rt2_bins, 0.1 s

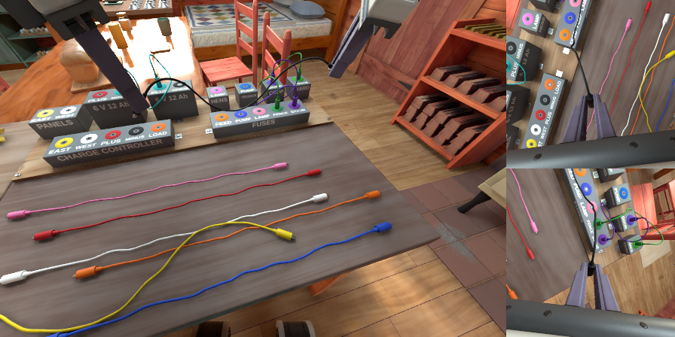R 572 -173 212, 41 7 -91, 89 -23 38, 13. L 442 191 211, 18 -10 -98, -73 -68 -7, 13. Base. Head 0 49. Camera 148 0 378, 66 0 -75, 0 -100 0

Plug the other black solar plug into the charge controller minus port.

0 128 128 128 128 128 128 255 128 128 128 128 128 128 255 128 128 128 128 128
